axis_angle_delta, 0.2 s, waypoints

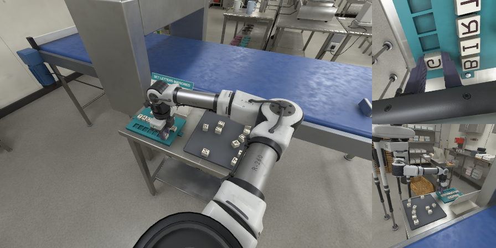R 697 110 29, 0 1 -100, 92 -40 0, 25. Base. Head 2 46. Camera 251 3 560, 70 2 -72, 3 -100 0

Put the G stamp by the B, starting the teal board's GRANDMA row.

position: 0.0 0.0 -0.1; rotation: 0.06 -0.44 -0.89 0.9; gripper: 3.5
base: 0.0 0.0 0.0
